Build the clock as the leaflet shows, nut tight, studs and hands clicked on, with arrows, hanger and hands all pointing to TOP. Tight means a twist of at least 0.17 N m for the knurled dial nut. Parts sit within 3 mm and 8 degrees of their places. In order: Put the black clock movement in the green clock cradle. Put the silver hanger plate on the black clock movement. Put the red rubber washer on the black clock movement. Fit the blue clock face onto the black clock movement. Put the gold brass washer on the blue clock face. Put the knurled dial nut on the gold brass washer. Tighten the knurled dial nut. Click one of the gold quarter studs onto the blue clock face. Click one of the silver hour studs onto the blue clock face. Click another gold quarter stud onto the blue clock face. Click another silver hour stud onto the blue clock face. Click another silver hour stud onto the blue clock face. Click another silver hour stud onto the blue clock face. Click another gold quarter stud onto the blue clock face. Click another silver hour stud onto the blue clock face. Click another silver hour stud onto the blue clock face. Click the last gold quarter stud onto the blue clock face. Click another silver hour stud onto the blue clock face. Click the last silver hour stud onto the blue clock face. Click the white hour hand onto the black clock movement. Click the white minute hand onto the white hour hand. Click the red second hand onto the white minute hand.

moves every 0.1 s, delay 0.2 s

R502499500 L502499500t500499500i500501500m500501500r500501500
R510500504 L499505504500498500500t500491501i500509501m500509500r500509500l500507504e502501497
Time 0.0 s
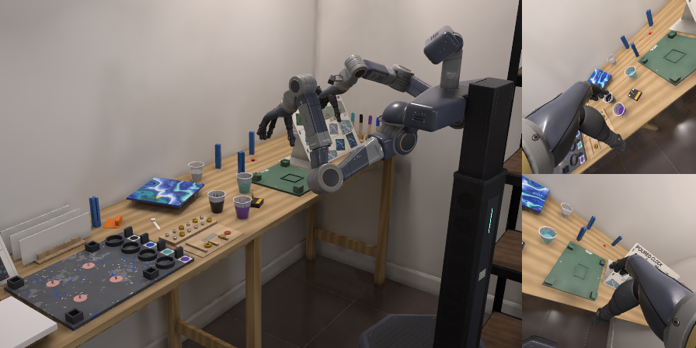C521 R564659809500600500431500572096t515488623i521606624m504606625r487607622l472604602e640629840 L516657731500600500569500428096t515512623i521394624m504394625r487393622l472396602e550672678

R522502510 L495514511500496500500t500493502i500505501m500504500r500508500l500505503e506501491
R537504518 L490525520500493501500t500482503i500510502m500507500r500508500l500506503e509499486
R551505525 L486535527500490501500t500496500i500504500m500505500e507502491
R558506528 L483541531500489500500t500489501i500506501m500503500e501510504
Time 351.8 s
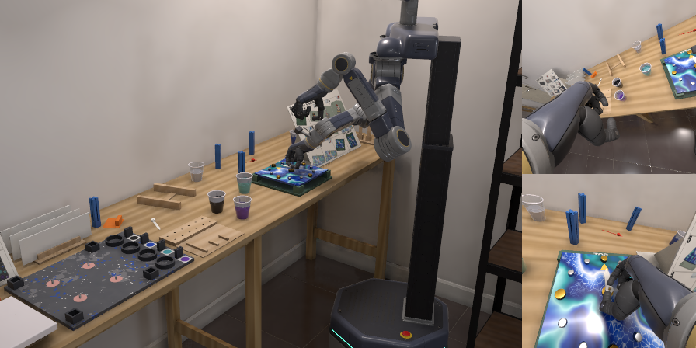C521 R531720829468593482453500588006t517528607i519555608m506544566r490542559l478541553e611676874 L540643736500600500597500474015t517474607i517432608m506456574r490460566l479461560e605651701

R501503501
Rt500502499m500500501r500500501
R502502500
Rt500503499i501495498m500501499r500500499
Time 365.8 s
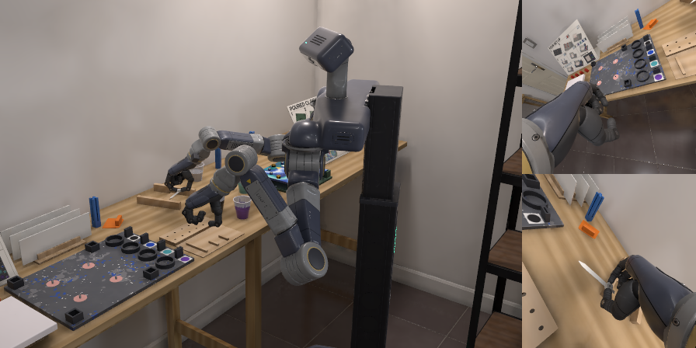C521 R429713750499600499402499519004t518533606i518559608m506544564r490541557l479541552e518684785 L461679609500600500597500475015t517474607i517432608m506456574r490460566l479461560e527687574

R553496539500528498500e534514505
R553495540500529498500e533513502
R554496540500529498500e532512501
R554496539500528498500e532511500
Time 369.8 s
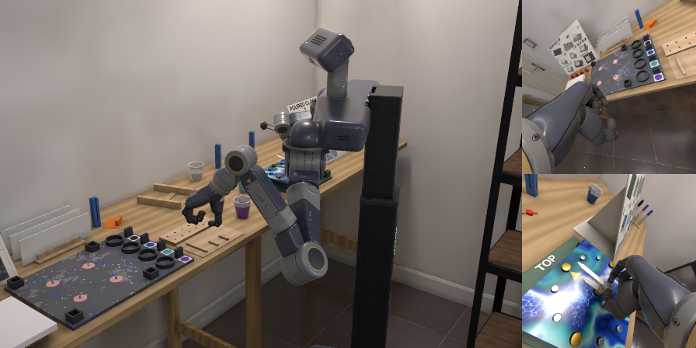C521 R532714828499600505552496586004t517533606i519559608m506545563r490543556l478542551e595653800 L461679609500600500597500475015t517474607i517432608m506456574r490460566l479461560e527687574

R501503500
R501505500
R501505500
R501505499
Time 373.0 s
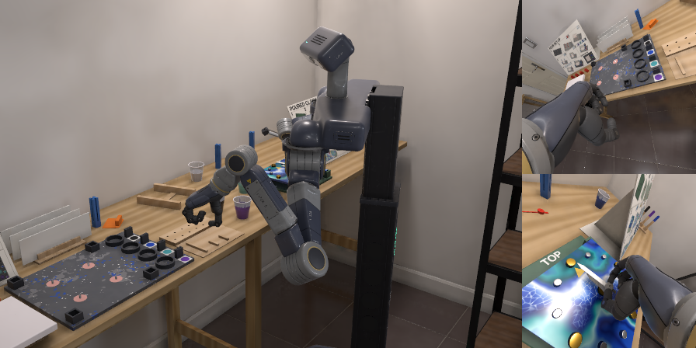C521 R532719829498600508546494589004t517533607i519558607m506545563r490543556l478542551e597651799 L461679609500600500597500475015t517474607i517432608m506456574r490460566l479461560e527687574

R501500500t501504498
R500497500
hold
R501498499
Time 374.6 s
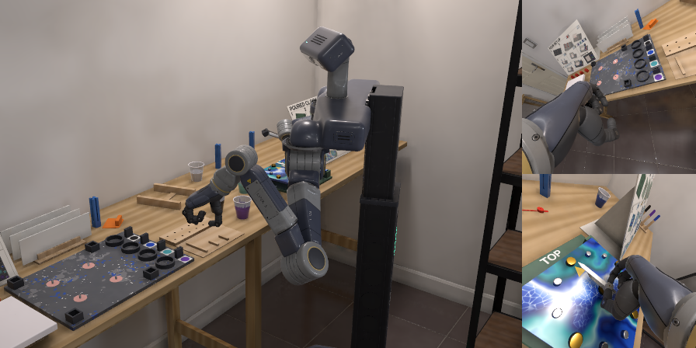C521 R533720829498600508546494589004t518533606i519558607m506545563r490543556l478542551e597652799 L461679609500600500597500475015t517474607i517432608m506456574r490460566l479461560e527687574

Rt500497500i500502500
Rt500496500i500503500
Rt499494500i499508500m500499503r500499502l500499501
Ri499508500m500499507r500497503l501497503
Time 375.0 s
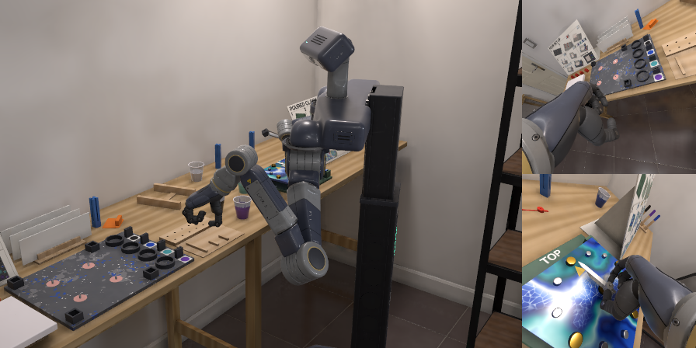C521 R533720828498600508546494589007t518531606i519560608m506545563r490543556l478542551e597652799 L461679609500600500597500475015t517474607i517432608m506456574r490460566l479461560e527687574

Ri499505500m500498507r500499505l500499504
R501499500i499501500m500499507r500499504l500499503
Rm500500505l500501504
Rr500500502l501499504
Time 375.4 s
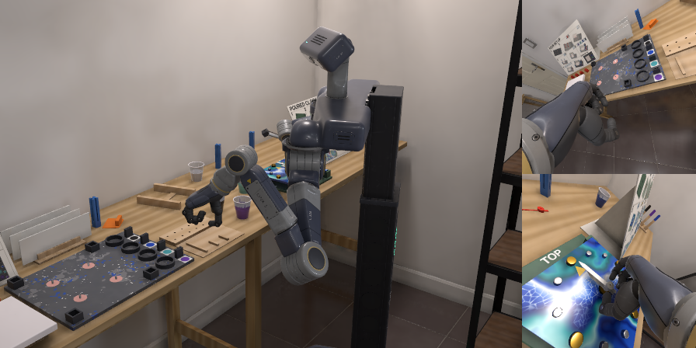C521 R532720828498600508546494589016t517525606i518568608m506543570r490541560l478540554e597652799 L461679609500600500597500475015t517474607i517432608m506456574r490460566l479461560e527687574

Rr500500502l501499504
R501492500500499500500r500500502e500491501
R500480500500498500500r500500502
R495474508500493500500r500500502
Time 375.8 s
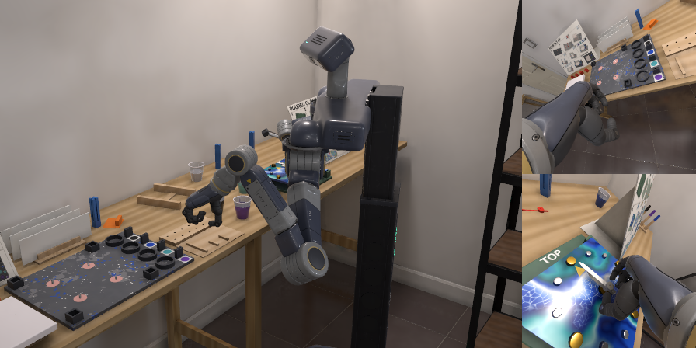C521 R533720828498600508546494589016t517525606i517568608m506544574r490541563l479539559e597652799 L461679609500600500597500475015t517474607i517432608m506456574r490460566l479461560e527687574

R486475523499484500500r500500502
R477485536498478499500
R471500544498476499500e488493507
R467510549499476500500e482499510
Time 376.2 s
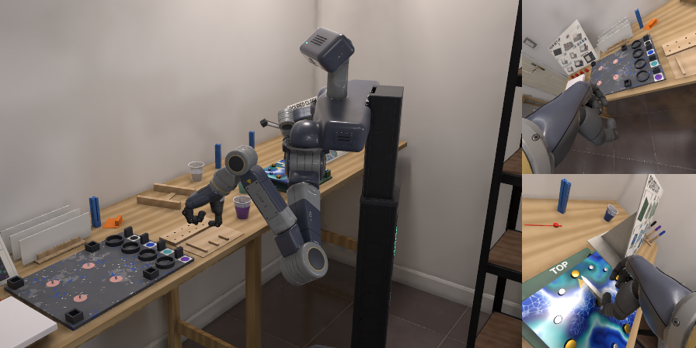C521 R529710833497600507534495594016t517525606i517568608m506544574r490541565l479539560e598645799 L461679609500600500597500475015t517474607i517432608m506456574r490460566l479461560e527687574

R467513550499476500500
R467513549499476500500
R467513548499476500500
R468512547500476499500e466511512
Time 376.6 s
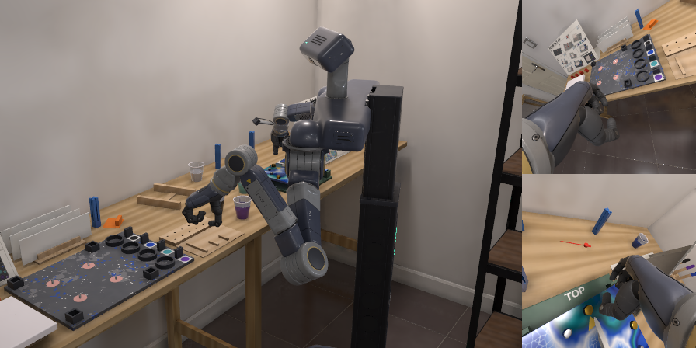C521 R515713854497600502498498600016t517525606i517568608m506544574r490541566l479539560e591644803 L461679609500600500597500475015t517474607i517432608m506456574r490460566l479461560e527687574

R469512546501477499500e461513511
R471511544501479500500
R475510538500481500500
R481511529501485499500
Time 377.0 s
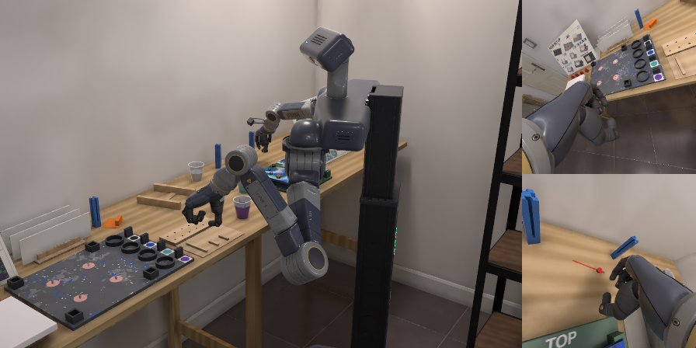C521 R499719878499600499459500591016t517525606i517568608m506544574r490541566l479539560e576649808 L461679609500600500597500475015t517474607i517432608m506456574r490460566l479461560e527687574

R489514516501492500500
R495513507501497500500
hold
hold
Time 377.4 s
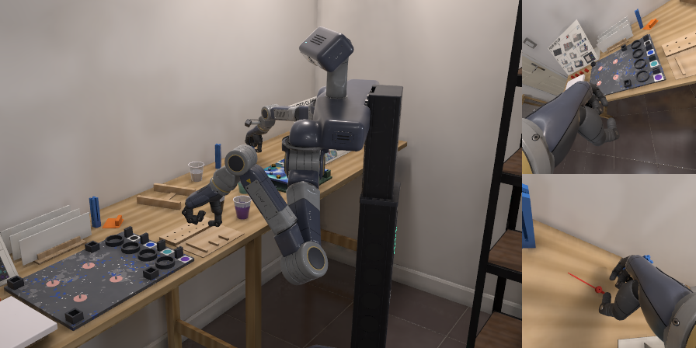C521 R492724888500600499443501582016t517525606i517568608m506544574r490541566l479539560e558658810 L461679609500600500597500474015t517474607i517432608m506456574r490460566l479461560e527687574

hold
R501500499
hold
hold
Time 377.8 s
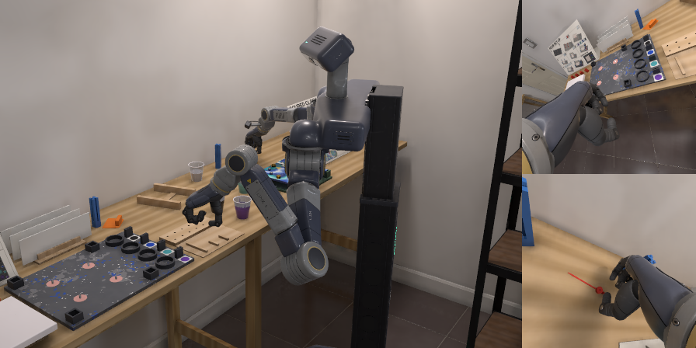C521 R492725889500600500443500582016t517525606i517568608m506544574r490541566l479539560e556659809 L461679609500600500597500475015t517474607i517432608m506456574r490460566l479461560e527687574

hold
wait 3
R500511499
R500523499
R500524499
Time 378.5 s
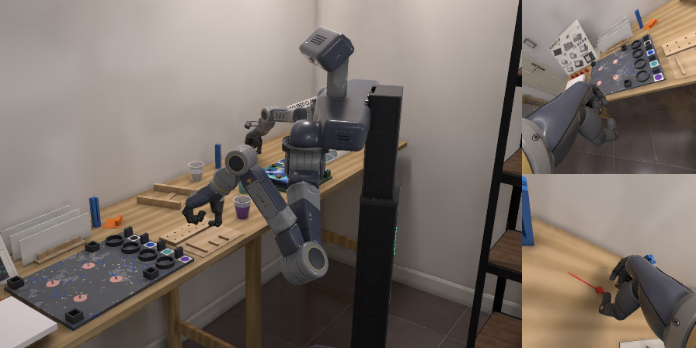C521 R492726889500600500443500582016t517525606i517568608m506544574r490541566l479539560e557659809 L461679609500600500597500475015t517474607i517432608m506456574r490460566l479461560e527687574

R500517500
R500508499
hold
R501500499
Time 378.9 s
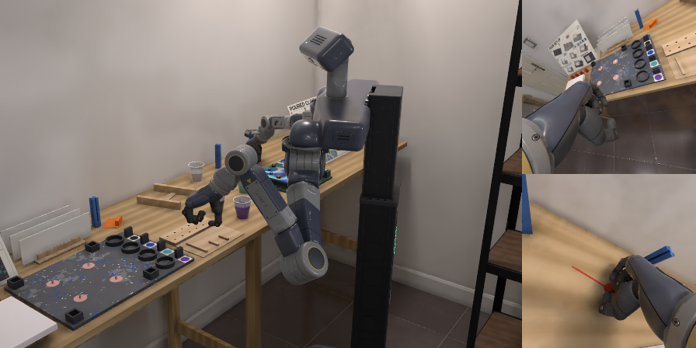C521 R491735889500600500443500582016t517525606i517568607m506544574r490541566l479539560e552664808 L461679609500600500597500475015t517474607i517432608m506456574r490460566l479461560e527687574

hold
hold
Rt501504500i500496501
Rt501505500
Ri501495501
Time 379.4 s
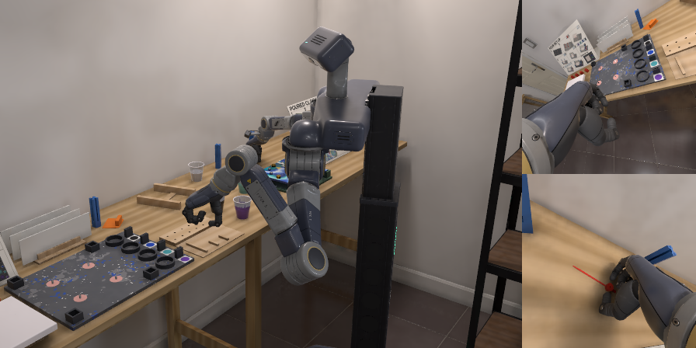C521 R491735889500600500443500582016t517525606i517568607m506544574r490541566l479539560e552665808 L461679609500600500597500475015t517474607i517432608m506456574r490460566l479461560e527687574

Rt500503500i500495500
Ri500495500
Rt500502500i500495500
Rt500502500i500495500
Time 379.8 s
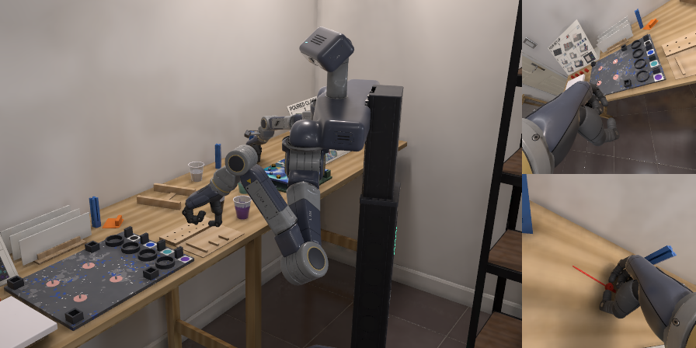C521 R491735889500600500443500582008t517530607i518562608m506544574r490541566l479539560e552665808 L461679609500600500597500475015t517474607i517432608m506456574r490460566l479461560e527687574

Rt500500499i500499499
Rt501502498i501498498m500500499r500500499l500501498
Rt501505497i501496497m500500497r500500497l501500497
R501499499l501500497
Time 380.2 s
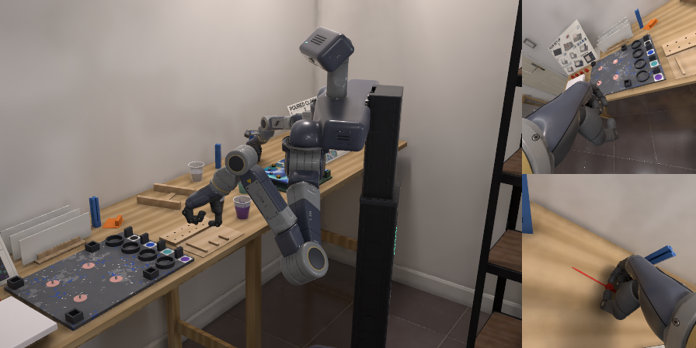C521 R491735889500600500443500582005t517531607i518559608m506544574r490541566l479539560e552665808 L461679609500600500597500475015t517474607i517432608m506456574r490460566l479461560e527687574

R501496499t500505498i501494498m500500497r500500497l501500497
R501492499m500500497r500500497
R501482499500503500500m500500497l500500498
R502473497500507500500m500500497r500500497l500500498e514480505
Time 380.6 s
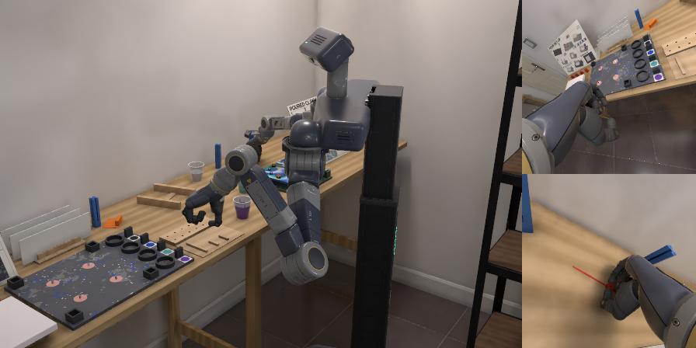C521 R492735889500600500443500582004t518533606i519559607m506544571r490541563l479539556e552664808 L461679609500600500597500475015t517474607i517432608m506456574r490460566l479461560e527687574

R509471487500512500500e529475505
R517475476499516500500m500500497r500501497l500501498e537480503
R522478469499520500500
R527482461500523500500m500500497
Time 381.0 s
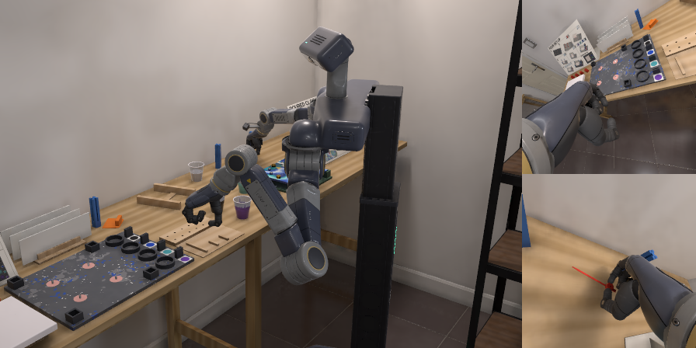C521 R492727888500600500449500586004t518533606i519559608m507544567r490540560l479539554e560657810 L461679609500600500597500475015t517474607i517432608m506456574r490460566l479461560e527687574

R531487454500525500500m500501498r499501498l500501499
R533489451499527500500e530482493
R534488451499527500500e523479494
R534488451499527500500e520485493
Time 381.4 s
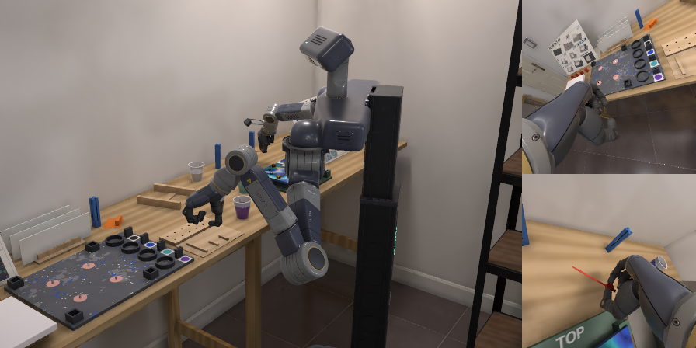C521 R504718870500600500484500599004t518533606i519559608m507544564r490541557l479541552e578649808 L461679609500600500597500475015t517474607i517432608m506456574r490460566l479461560e527687574

R534489450499527500500e517492493
R534488451499527499500e513494494
R533490454499526499500e510496495
R528493459498522500500
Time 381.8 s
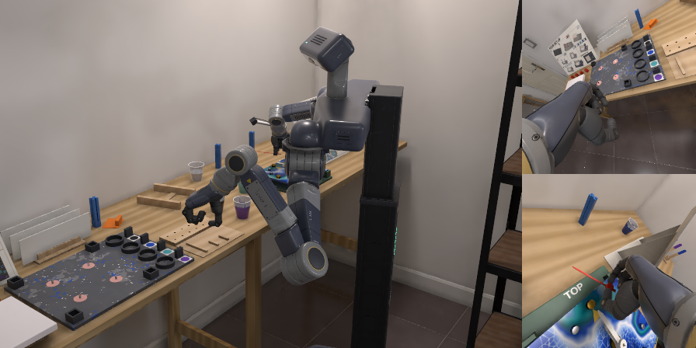C521 R519713848499600501525500597004t518533606i519559608m507545563r490542556l478541551e588642805 L461679609500600500597500475015t517474607i517432608m506456574r490460566l479461560e527687574

R522498468498518500500
R513508481499513499500
R504513492499507499500
R501509498
